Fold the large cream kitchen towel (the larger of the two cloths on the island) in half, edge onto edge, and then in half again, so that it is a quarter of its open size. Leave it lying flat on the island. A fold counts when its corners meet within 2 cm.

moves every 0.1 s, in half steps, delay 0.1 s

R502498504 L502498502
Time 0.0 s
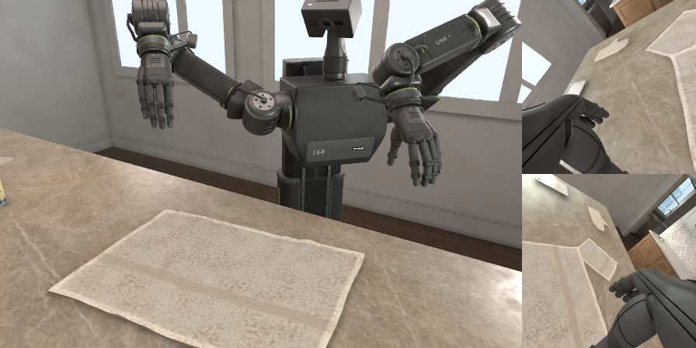C523 R456549437500600500521500402081t513490603i518589604m503590605r489590602l476588586e437528529 L568572420500600500479500598081t513510603i518411604m503410605r489410602l476412586e628512481

hold
Li501500500r500509501l500502501
Lm501500500r500536496l502520506
Li502500500m502500500r502553473l505545497
Lr502543457l506551473
Lr502519463l503531461
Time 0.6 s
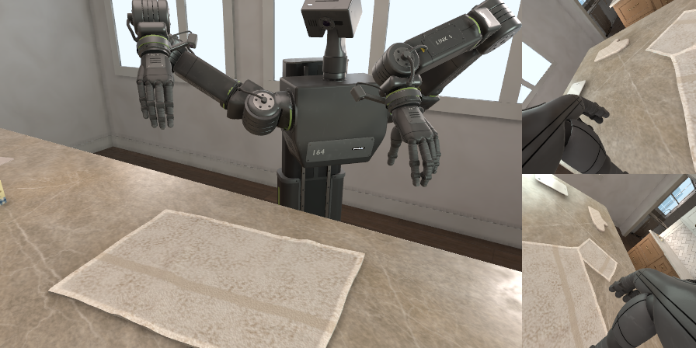C523 R456549437500600500521500402081t513490603i518589604m503590605r489590602l476588586e437528529 L568572420500600500479500598081t513510603i519411604m505411605r490458587l480448589e628512481

Ll501509471
Ll500500487
Lr500499496l501500495
hold
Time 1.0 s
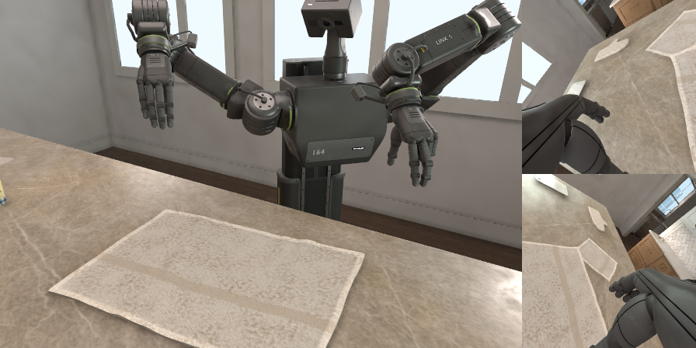C523 R456549437500600500521500402081t513490603i518589604m503590605r489590602l476588586e437528529 L568572420500600500479500598081t513511603i520411604m505411605r491467559l482468552e628512481

Ri501500500r500491501l500498501
Rm501500500r500464495l502480506 Lr500500499
Ri502500500m502500500r502447473l505455497
Rr502458456l506449473
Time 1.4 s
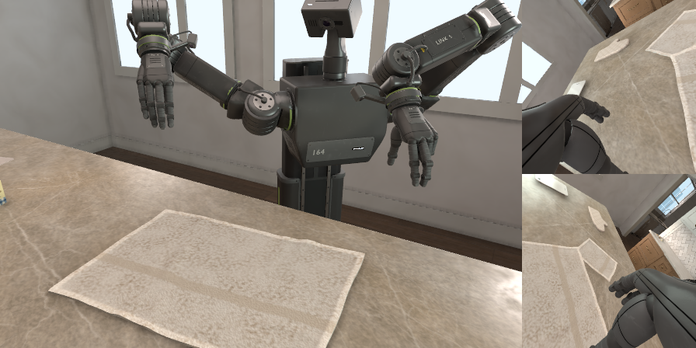C523 R456549437500600500521500402081t513490603i519589604m504590605r489564601l478574591e437528529 L568572420500600500479500598081t513511603i520411604m505411605r491466556l482467550e628512481

Rr502481463l503469461
Rl501491471
Rl500500487
Rr500501496l501500495
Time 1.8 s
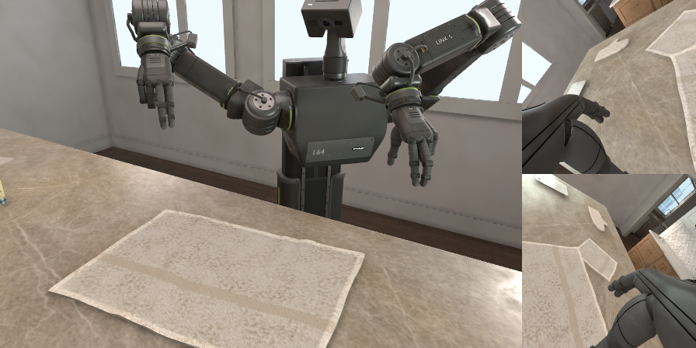C523 R456549437500600500521500402081t513489603i520589604m505590605r491533559l482533554e437528529 L568572420500600500479500598081t513511603i520411604m505411605r491466556l482468550e628512481

R502494502 L502496504
R502486502r500500498e500488498 L502486504e500488500
R502472502e500472498 L502472504e500472500
R502456504e500456500 L500456502e498456498
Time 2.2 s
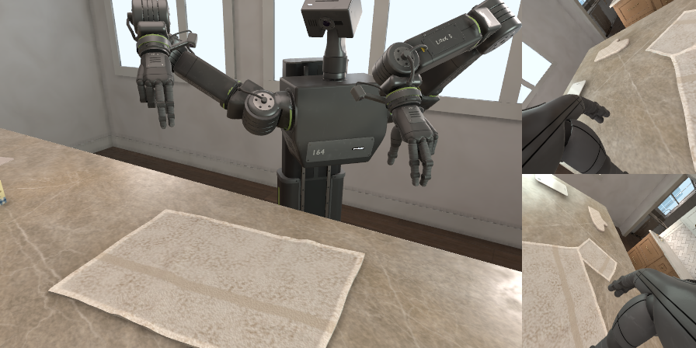C523 R456547437500600500521500402081t513489603i520589604m505590605r492534556l482532550e437527528 L568571420500600500479500598081t513511603i520411604m505411605r491466556l482468550e628510481

R502442504e500446498 L500442504e498446500
R502432504e500442496 L500432504e500444500
R500434502e500442496 L502434504e500444502
R502438502e500444498 L502440502e500446500
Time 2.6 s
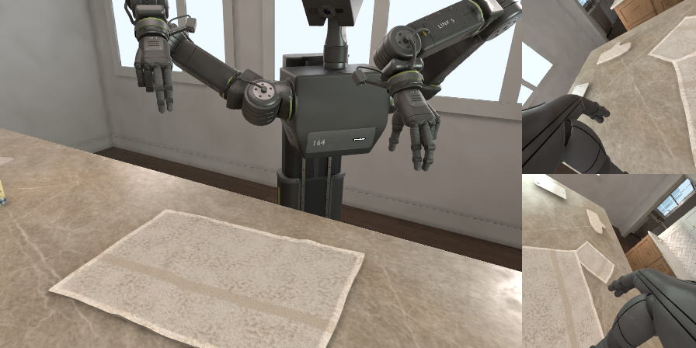C523 R456537437500600500521500402081t513489603i520589604m505590605r492533556l482532550e437517528 L567560420500600500479500598081t513511603i520411604m505411605r491466556l482468550e628501482

R502444502e500446498 L502446502e498446500
R502444504e500448500 L502446502e498446500
R502448504e500448500 L502448502e500448498
R502446504e498448500 L502448504e500448498
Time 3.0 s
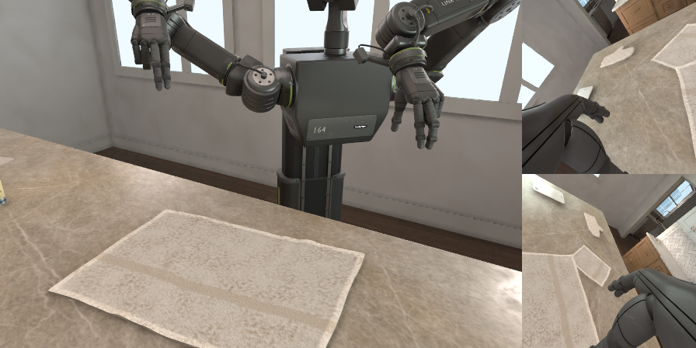C523 R456529436500600500521500402081t513489603i520589604m505590605r492533556l482532550e437509528 L568552420500600500479500598081t513511603i520411604m505411605r491466556l482468550e628493482

R502444504e500446500 L502444504e500446498
R502442504e500446498 L502444504e500444500
R502444504e500446500 L502444502e498446500
R502446504e500448498 L502446502e498448498
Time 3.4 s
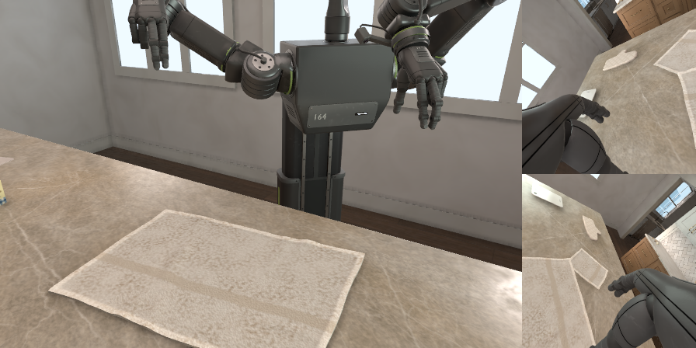C523 R456520437500600500521500402081t513489603i520589604m505590605r492533556l482532550e437500528 L568543420500600500479500598081t513511603i520411604m505411605r491466556l482468550e628484482

R502448502e500448498 L502448502e500448498
R502452502e498448500 L502452504e500448496
R502464502e498454502 L502464504e498454496
R502478504
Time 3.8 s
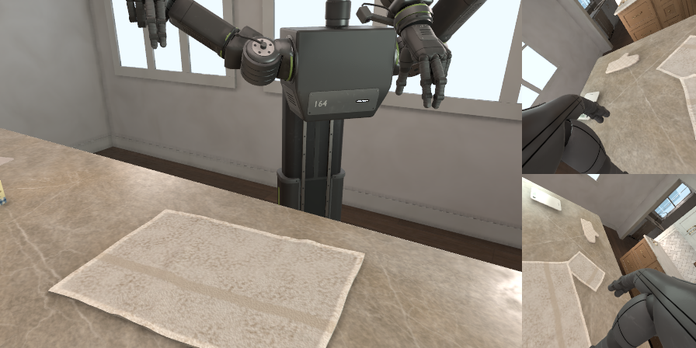C523 R456512436500600500521500402081t513489603i520589604m505590605r492533556l482532550e437491528 L568535420500600500479500598081t513511603i520411604m505411605r491466556l482468550e628475481

hold
hold
hold
R497510510500484500500t500505501i500492501m500494500 L496506504500514500500t500495501i500508501m500506500
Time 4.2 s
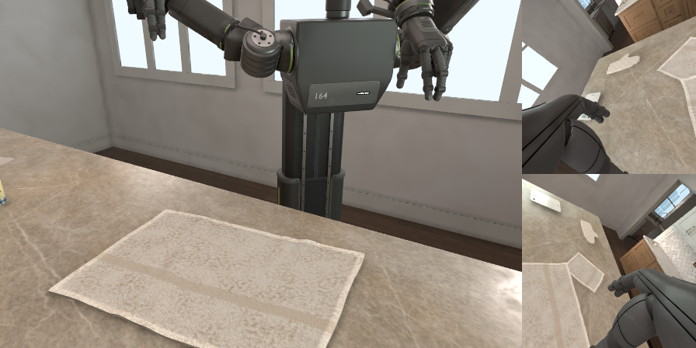C523 R456510437500600500521500402081t513489603i520589604m505590605r492533556l482532550e437490529 L568534420500600500479500598081t513511603i520411604m505411605r491466556l482468550e628474481

R493526519500466500500t500511501i500486501m500489500 L492518505500530500500t500489501i500514501m500511500
R488546529500444500500t500511501i500487500m500488500e470558502 L486536507500550500500t500489501i500513500m500512500
R485562535500430500500t500512500i500489500m500488500e477554508 L482548507498562500500t500488500i500511500m500512500
R483572539500420502500t500512500i500488500m500488500e485542509 L480556507498570502500t500488500i500512500m500512500
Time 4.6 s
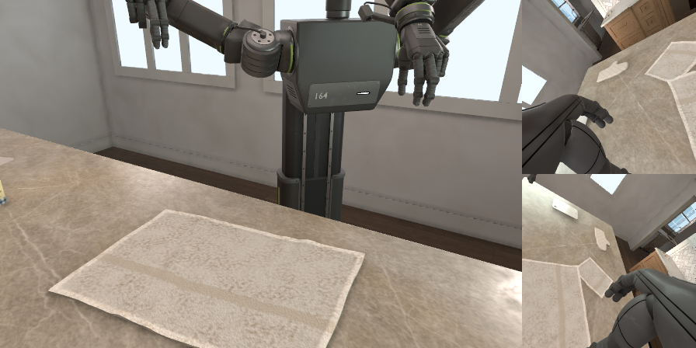C523 R453518441500600500550500413057t513504605i520571605m505574605r492533556l482532550e433497529 L565540421500600500506500600056t513496605i520429605m505426605r491466556l482468550e632477479

R483578541500418502500t500512500i500488500m500488500e488532507 L478562508500572502500t500488500i500512500m500512500
R483582543500416500500t500512500i500493500m500488500e490526499 L478564508500574502500t500488500i500507500m500512500
R483586543500416500500t500509500i500495500m500495500e496508496 L478566508500574500500t500491500i500505500m500505500
R481590542500416500500t500503500m500495500e497498490 L478570508500574500500t500497500m500504500
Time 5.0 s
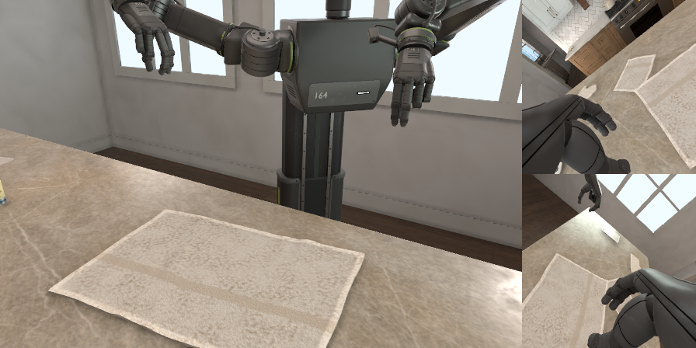C523 R450530447500600500581500441033t513516605i520562605m505562605r492533556l482532550e432502530 L562549421500600500542500591033t513484605i520438605m505438605r491466556l482468550e638487475

R479594542500416502500i500499500m500499500e503478482 L478572508498574500500i500501500m500501500
R481598543500416502500t501510498i500494499m500493498r500501499l500500499e510454469 L478576508500574502500t501490498i500506499m500507498r500500499l500500499
R481604543500416502500t500502500i500499500m500499500r500501500l500501500e519434455 L478580508500574502500t500498500i500501500m500501500l500499500
R481606543500416500500t500508498i500496499m500496499r500500499e520432438 L478584508500574502500t500491498i500504499m500504499
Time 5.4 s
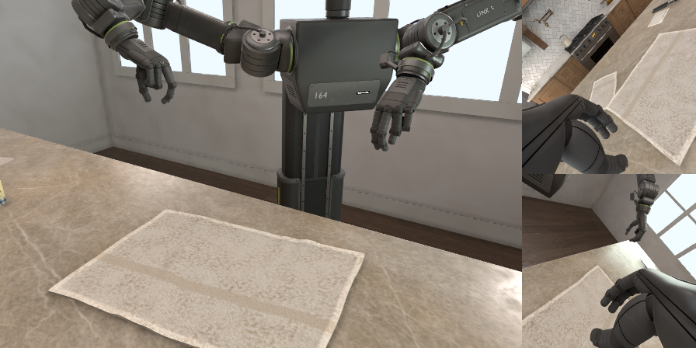C523 R447547453500600500599500485023t513522604i520557605m505558604r492534555l482533550e433496527 L558562422500600500576499565023t513478604i520443605m505442604r492466555l482467550e641499469

R481610542500416500500t499497501i500503501m500502501r500500501l500500501e513448427 L478586508498574502500t499503501i500498501m500498501l500500501
R481618543500416500500i500502500e498482424 L477594508498574502500
R479630544500416500500e488506423 L477602508498572500500
R479644546500418500500t500498500i500501500e480528423 L475614508498572500500i500499500
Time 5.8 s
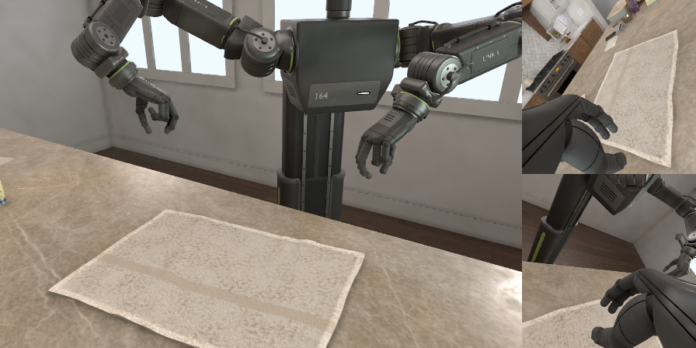C523 R443566460500600500595500532027t512520605i520559605m505559605r492534556l482533551e434491515 L554577423500600500596500529027t512480605i520441606m505440605r492466555l482467550e639516464

R479654546500418500500e474550426 L477620508498572500500r500500501
R481656543498418502500e473566432 L477622508498572500500
R483650539498420502500 L480618507498572500500
R486640533498430502500 L482610507500562502500
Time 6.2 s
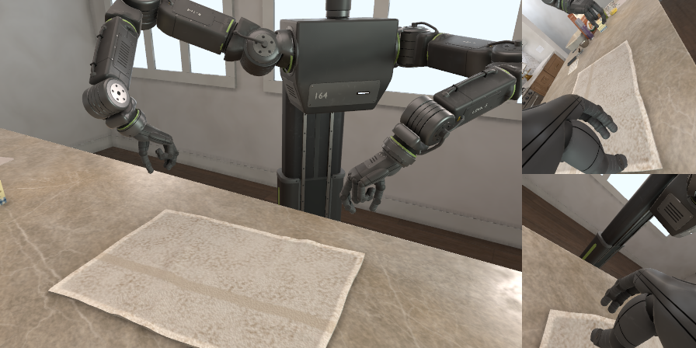C523 R440592466500600500571500571029t512519604i520560605m505560605r492534556l482533551e429500503 L550597423500600500599500489028t512481605i520440606m505440605r492466556l482467550e632536460

R490628527500442500500 L486600507500552502500
R492608523500454502500 L490584507498542500500
R495584516498462502500 L492564507498534500500
R497552510498476502500 L496540504
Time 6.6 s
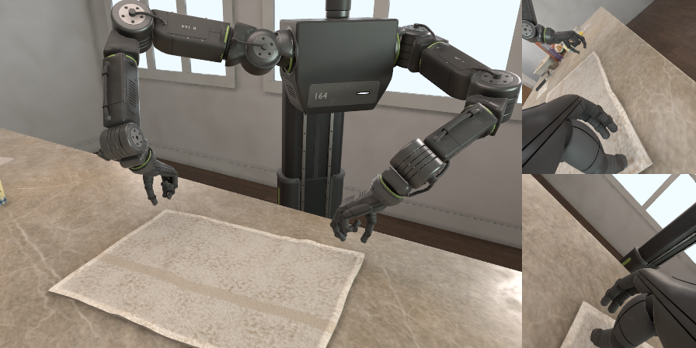C523 R438612470500600500547500589029t512519604i520560605m505560605r492534556l482533551e427513496 L547612424500600500593500463028t512481605i520440606m505440605r492466556l482467550e622548459

R500524506
hold
hold
R502498502500500500500
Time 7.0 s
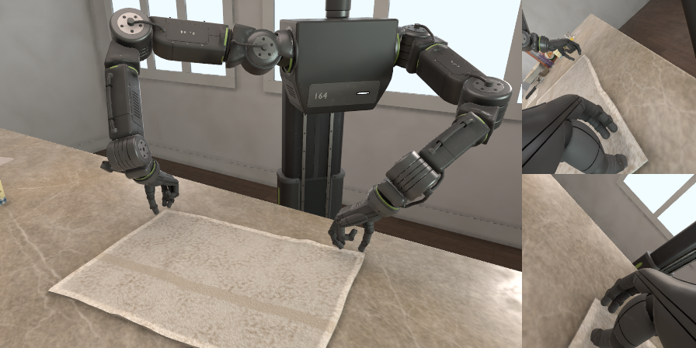C523 R438615471500600500542500591029t512519604i520560605m505560605r492534556l482533551e427515495 L547615424500600500591500459028t512481605i520440606m505440605r492466556l482467550e620550459

hold
hold
R502498502
R502496504 L502496504
hold
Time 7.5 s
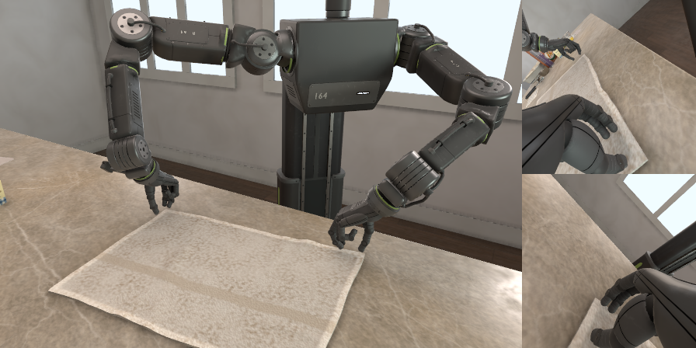C523 R438615470500600500542500591029t512519604i520560605m505560605r492534556l482533551e427515495 L547615424500600500591500459028t512481605i520440606m505440605r492466556l482467550e620550459

hold
L502498504
hold
R502498502
hold
R504500504 L502502504
R504504506 L502504506
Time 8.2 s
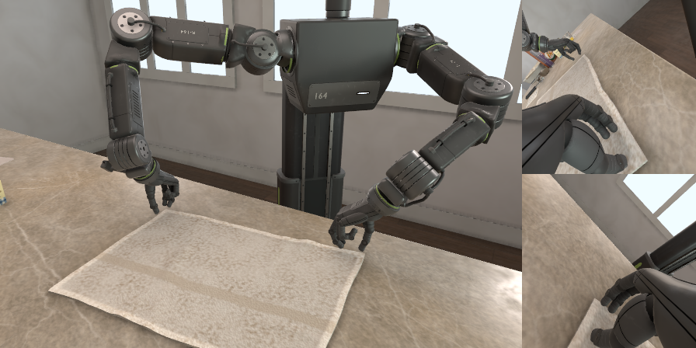C523 R438615471500600500542500591029t512519604i520560605m505560605r492534556l482533551e427515495 L547615424500600500591500459028t512481605i520440606m505440605r492466556l482467550e621550459

R505508508 L501508508
R505512508 L501510508e496500498
R502512506 L500512506
R502514504 L502514504
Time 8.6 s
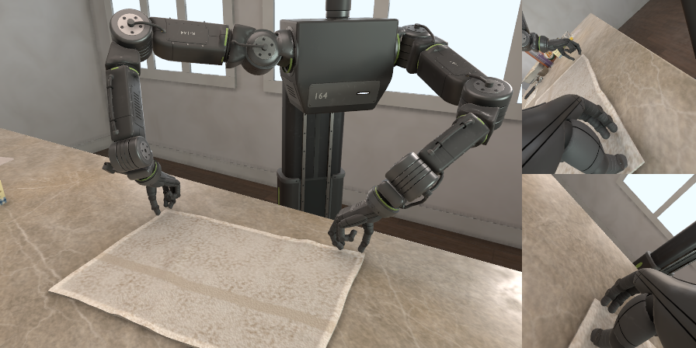C523 R438617471500600500542500591029t512519604i520560605m505560605r492534556l482533551e427516495 L547617425500600500591500459028t512481605i520440606m505440605r492466556l482467550e620550459

R500512502 L502514502
R500514502 L502514504
R500512502 L502512502
R502514502 L502512502
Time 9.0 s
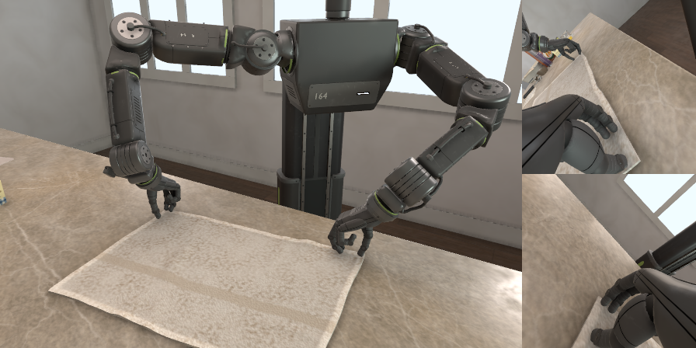C523 R438619471500600500542500591029t512519604i520560605m505560605r492534556l482533551e427518494 L547619425500600500591500459028t512481605i520440606m505440605r492466556l482467550e620551460

R502512502 L500514502
R502514502 L500514504
R502498502m500501500 L502498502
hold
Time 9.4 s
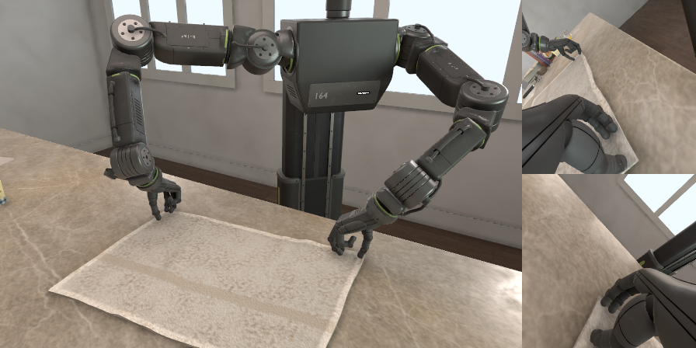C523 R438620472500600500542500591029t512518604i520559605m505559605r492534556l482533551e427518494 L547620425500600500591500459028t512481605i520441606m505441605r492466556l482467550e619552460

Lt501500500i500499500
Lm500499500
Rm500501501 L502498504t501501499
hold
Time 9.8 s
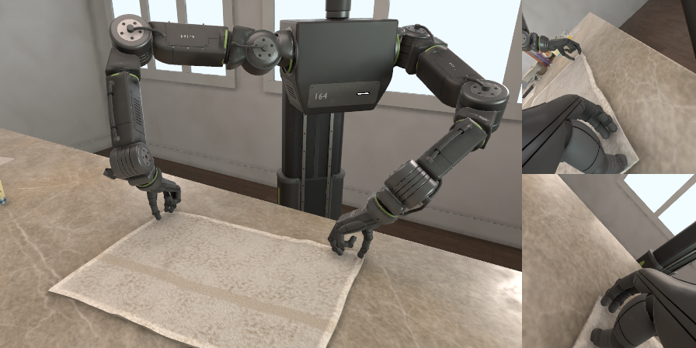C523 R438620471500600500542500591029t513519604i520560605m505560605r492534556l482533551e427518494 L547619425500600500591500459028t513481604i520440605m505440605r492466556l482467550e620552460

L500500504i500500499
R500502502 L500502504
hold
Lt500492499i500504500m500504499r500500499l500500499
Lt501482496i499509499m500508498r500500497l501500498
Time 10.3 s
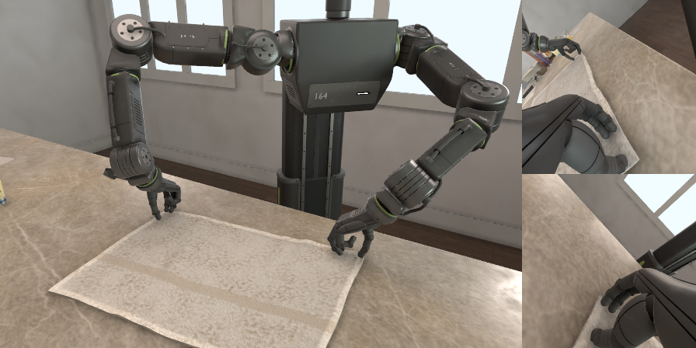C523 R438620471500600500542500591029t512519604i520560605m505560605r492534556l482533551e427518494 L547620425500600500591500459029t513481604i520440605m505440605r492466556l482467550e620552460

R502502502 Lt502474492i499513497m500512496
Lt501484495i499509498r500500497l501500498
Lt500498500i500504500m500503500l501500498
L502500502t499504502i500501500m500500501r500500498
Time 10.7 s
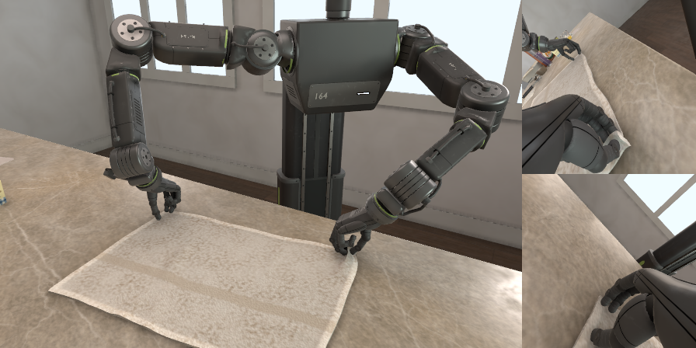C523 R438620471500600500542500591029t512519604i520560605m505560605r492534556l482533551e427518494 L547620425500600500591500459003t514465601i519449604m505449603r492466552l483467548e619552460

L502504502t499505502i500501500m500500501r500500498l500500498
L502506502t499505502m500500501r500500498l500500498
Rt501500501 Lt500504502i500500501r500499498
Rm501501501 Lt500504501m500499501r500499499l500499499
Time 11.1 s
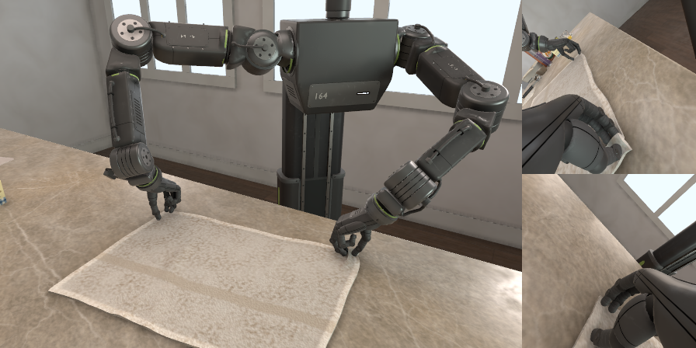C523 R438620471500600500542500591029t513519605i520560605m505560605r492534556l482533551e427518494 L547620425500600500591500459008t513470603i519449604m505449604r492466550l482467545e619552460

Lr500499501l500499501
L502506500t500503501m500499501r500500502
Lr500500502l500500502
R500504502t500500499m500502500 Lr500500502
Lt500503501l500501502
Rt500507499i500495500m500495500 L502506502t500494498i500503499m500503499
R500502502t500505500m500496500 L500504502t502480491i499510496m499510496l501500500
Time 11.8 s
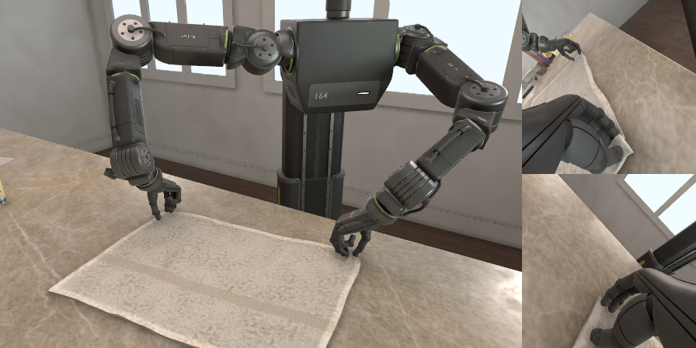C523 R438620471500600500542500591027t513520604i520559605m506559605r492534556l482533551e427518494 L547620425500600500591500459008t513471603i519450605m505449604r492466553l482467548e619553460

Ri500495500m500495500 L496504504t505467481i498517492m499516492r500500498l501499498
Rt500504500i500495500m500495500 L494504504t506467479i497519491m499517491
R502502502t500504500i500495500 L494502506r500500498l500500498
Rt500504500i500495500m500496500 L494502506t506468478m500516491r500500498l500500498
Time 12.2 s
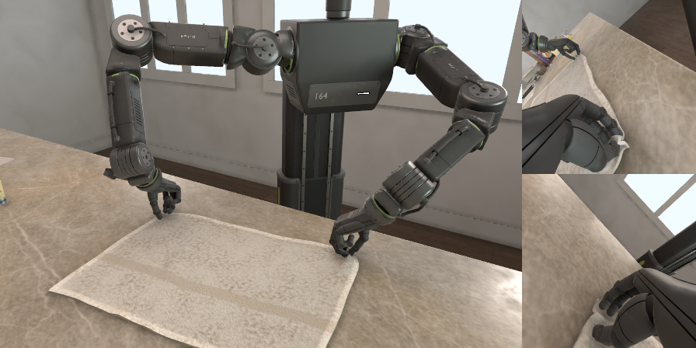C523 R438620471500600500542500591016t512524605i520553605m506552605r492534556l482533551e427518494 L546620426500600500591500459000t512464601i520452604m504453603r492466551l482466546e619553460

Rt500505500i500495500m500496500 L494504506t506468478i496520491m499517490r500500498
Rt500505500i500495500m500496501 L492504505t507468478r500500498l500500498
Rt500506500i500494500m500496501 L492504505t507467477i496521490m499518490l500499498
Rt500506500i500494500m500495500 L492504505r499499498
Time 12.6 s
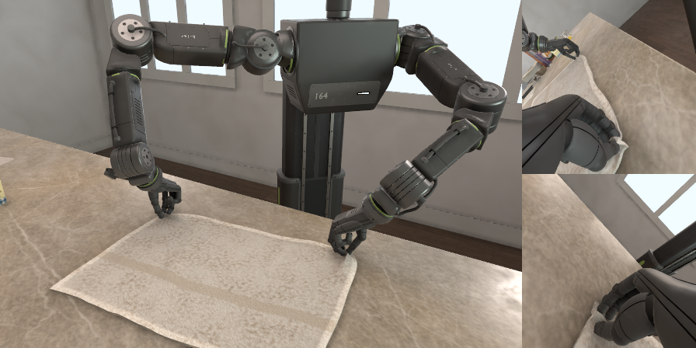C523 R439620471500600500542500591006t512529605i520547606m506548605r492534556l482533551e427518494 L545620426500600500591500459000t513465602i519453604m505454603r492466548l482466544e618553460

Rt500507500i500494500m500494500 L494504506t506466477i496521490
R502504502t500508499i500493498m500494500 Lm498519489
Rt501504499m500494500 L498504504t506465476r500499499
Rt501513496i498494498m499495497r500500499l500500499 Li495520489
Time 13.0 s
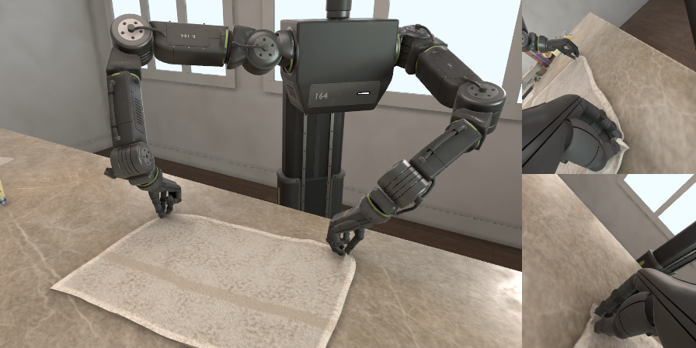C523 R439619472500600500542500591001t512528606i521541605m506543607r492534556l482533551e427518494 L544620427500600500591500459000t513465602i520454605m505454604r491465547l482465543e618553460

Rt503532486i495488494m498487492r500500498l500500498 Lt507464475i495521489m498519488
Rt507546473i492481489m497481486r500500497l501500498
Rt509549467i491477486m497478484l501500498
Rr500500498l501501498
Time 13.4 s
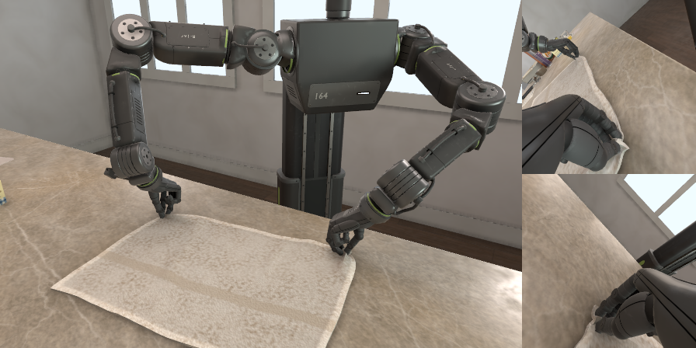C523 R439620471500600500542500591000t511531606i521541605m506543606r492534553l482533548e427518494 L544620427500600500591500459000t513465602i520454605m505454604r491464547l482465543e618553460

R500502502r500500498l501500498 L500502502
R502488504r500500498l500500498 L500488504
R502468506500502500500r500500498l500500498 L503468508
R509436513500506500500r500500498l500500498 L507436514498496500500
R514408521500508500500m497477484r500500498 L514406523498492500500e548442494
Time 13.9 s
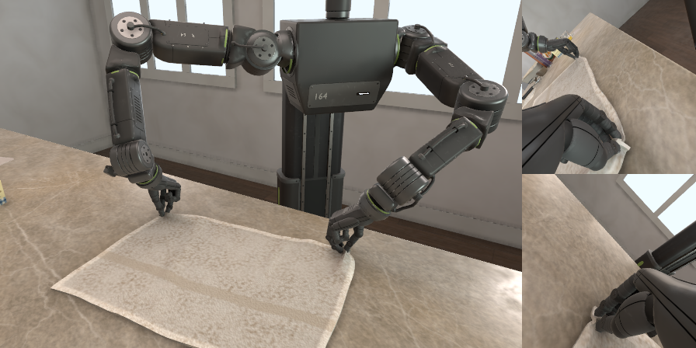C523 R439616472500600500543500590000t511531606i521541605m506544606r492534550l482533545e427514495 L544616427500600500591500459000t513465602i520454605m505454604r491464547l482465543e620550459

R520392533500512500500r500500498l500501498 L520390533500488500500e556428496
R525388540500512500500r500501498 L525386540500486500500
R527390544500514500500 L525390546502486500500m498520488
R529392546502516500500l500501499 L526392548500484500500
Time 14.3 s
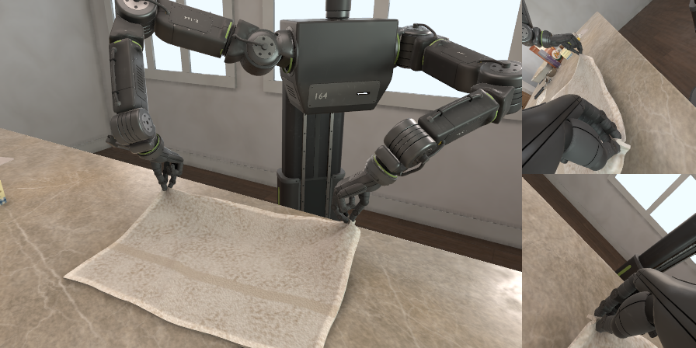C523 R443596478499600499549501587000t511531606i521541605m505544606r492534548l482534543e430499504 L548596434500600499594500467000t512465602i520454605m505454604r491464547l482465543e631538460

R530398548502518498500r500501499 L526398550502484500500t507463475
R530404548502518498500 L528404550502482500500e556434520
R527418546500516498500 L525416546502484500500i495522488e548440523
R525432540500514500500r499501499 L523432540500486500500t507463474m498521487e536448519
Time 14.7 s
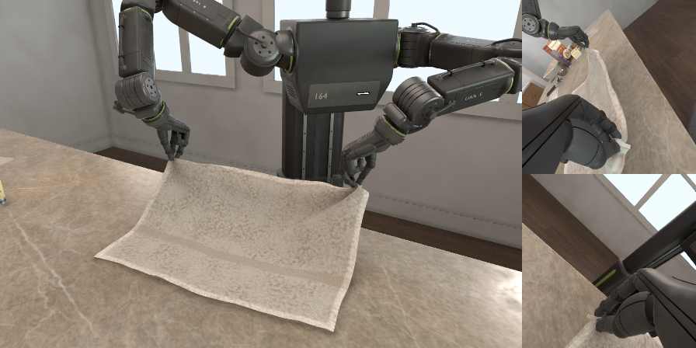C523 R447582484500600500557501582000t511531606i521541605m505544606r492535547l482535543e437486515 L552582440500600499597500475000t512465603i520454605m505454605r491464547l482465543e640528463

R516456527 L516456527
R509478513 L509478515
hold
L500498502502500500500
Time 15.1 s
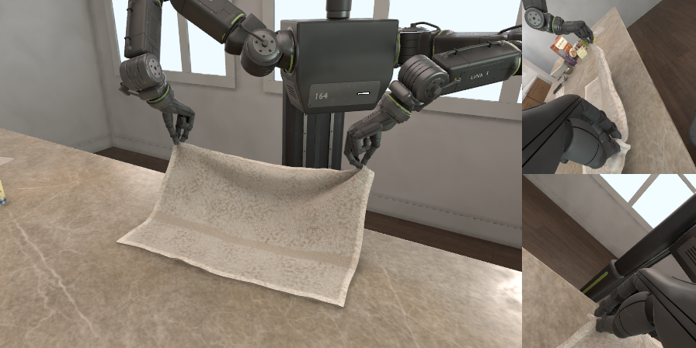C523 R449576488499600500560501580000t511531606i521540605m505544606r491536547l482535543e440482520 L554576444500600499598500479000t512465603i520454605m505454605r491464547l482465543e643523465

hold
hold
hold
hold
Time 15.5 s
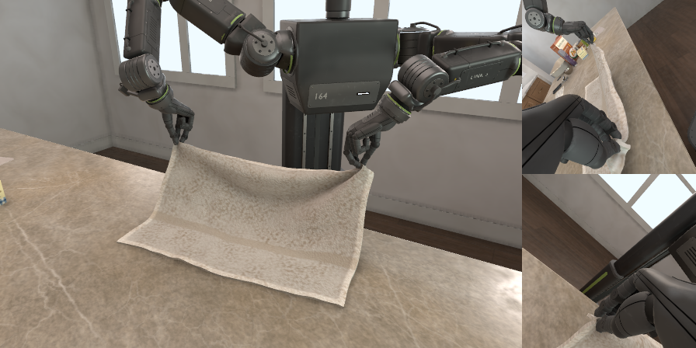C523 R449576488500600500560500580000t511531606i521540605m505544606r491536547l482535543e440482520 L553576444500600500598500479000t512465603i520454605m505454605r491464547l482465543e643523465

R502498506 L502500504
L502500504
hold
hold
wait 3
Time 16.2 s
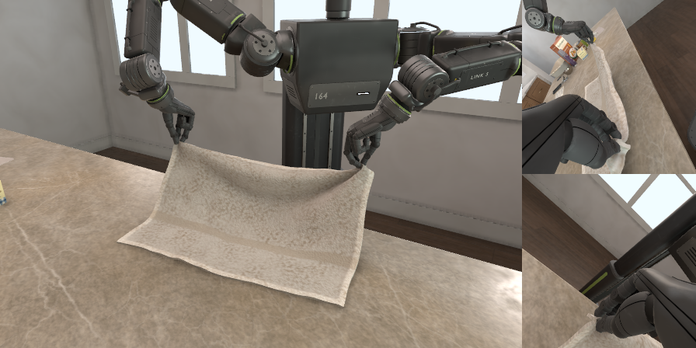C523 R449576488500600500560500580000t511531606i521540605m505544606r491536547l482535543e441481520 L554577444500600500598500479000t512465603i520454605m505454605r491464547l482465543e643524465

R498510494500510500500 L497510492500490500500
R491522487500522500500 L491522481500480500500
R484536475500534500500 L482538467500466500500
R478546468500542500500 L475546458498458500500
R475550462500548500500i491478487e472538468 L472550452498452500500e471496484
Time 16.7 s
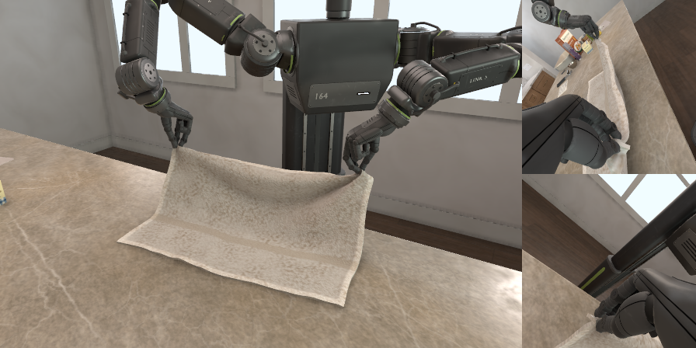C523 R447580485500600500569500572000t511531606i521540605m505544606r491536547l482535543e437486517 L552581440500600500600500491000t512465603i520454605m505454605r491464547l482465543e641525464

R475552462500550500500 L472550452498450502500e465494483
R475548462498550500500 L474548452498448502500
R475546462498550500500 L475546454498448502500
R473546460498550502500 L473546454498448500500
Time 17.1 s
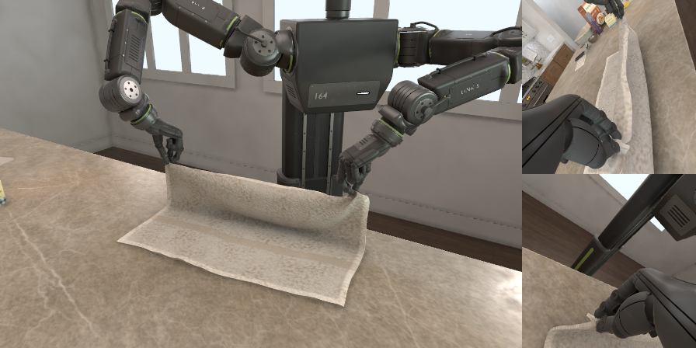C523 R443589478500600501587499550000t510531606i520540605m505544606r491536547l482535543e433492513 L547589432500600500598500519000t512464603i520455605m505454605r491464547l482465543e635524461

R471546456500550502500i491479487 L472546452498450500500
R468546452500550502500e477556490 L470546448498450500500
R466544448498550500500e476564498 L470544444498448500500
R468544448498550500500t510548467e478564502 L470544446498448500500
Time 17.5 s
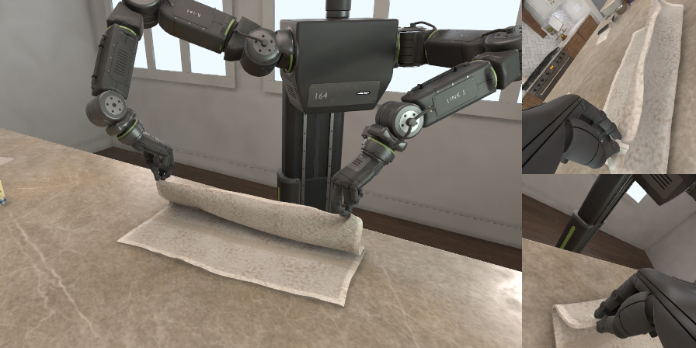C523 R438597470500600501597500523000t510531605i520539605m505544606r491536547l482535543e429501510 L542597423500600500589500546000t512464603i520455605m505454605r491464547l482465543e627526458

R468544450498550502500e482558497 L472542448498448500500
R468550452500550502500e483562491 L472550450498448500500t508463474
R468554452498550502500e485562487 L472556448498448500500
R471558456498548502500e487562485 L472560452498452500500
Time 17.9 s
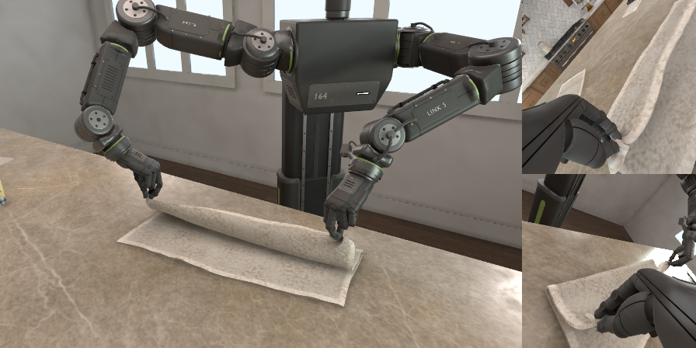C523 R432605462500600501600500495000t509532605i520539605m505544606r491536547l482535543e426511509 L537605415500600501572499569000t512464603i520455605m505454605r491464547l482465543e618534456

R473558460498542502500e491558485 L477558458498456500500m498522486e444578504
R480550471500534502500e493548486 L484550469498464500500e459576509
R487536483500526502500e495536490 L493538480498472500500e471564510
R495520492 L499522490e482538507
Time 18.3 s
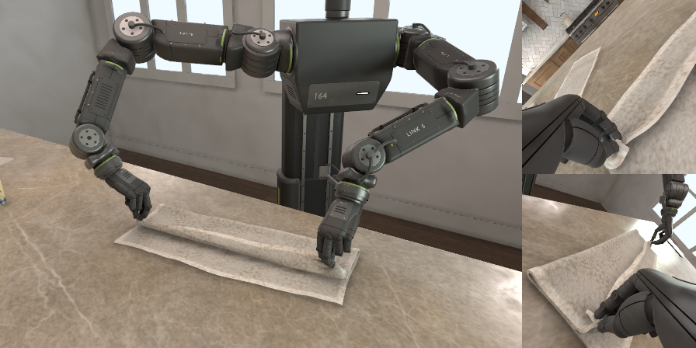C523 R428614455500600501596500472000t509532605i520539604m506545606r491536547l482535543e425519507 L532614408500600501554499584000t511464603i520455605m505454605r491464547l482465543e610545456

hold
hold
L502500500
hold
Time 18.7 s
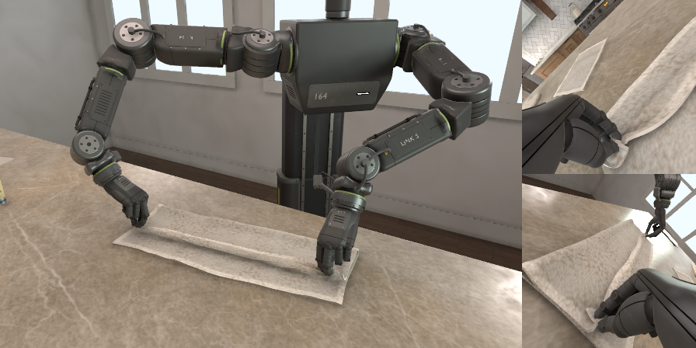C523 R427616454500600501594500467000t509532605i520539604m506545606r491536547l482535543e425520507 L532616407500600500550500587000t511464603i520456605m505454605r491464547l482465543e609547457

hold
R509480519498500500500 L511484515
R519462535e504476550 L520466531
R530440556e507462572 L532442552
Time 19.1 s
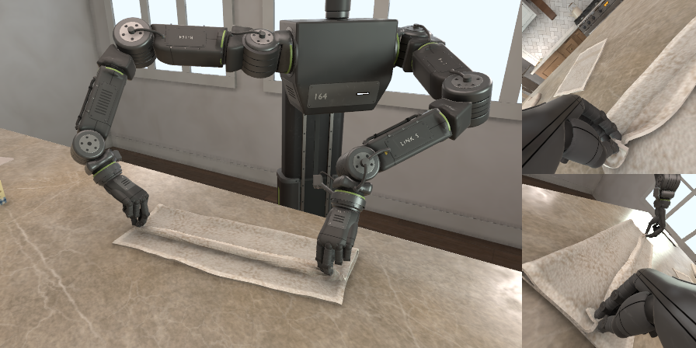C523 R428614456500600500594500467000t509532605i520539604m506545606r491536547l482535543e425519510 L533614408500600500550500587000t511464603i520455605m505454605r491464547l482465543e611546457

R539424567 L541424569
R541416571 L546416581
R539414563 L546416583
R530426548 L539428573
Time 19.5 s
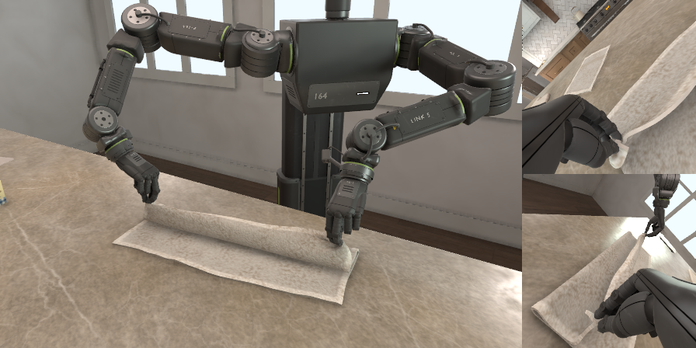C523 R434602466499600499594500467000t509532605i520539604m506545606r491536547l482535543e428510524 L539602420500600499550501587000t511464603i520455605m505454605r491464547l482465543e623539458

R516444529 L526446554
R491484491 L501484508e500486498
R469524456 L475524464e463506491
R453556429 L457556433
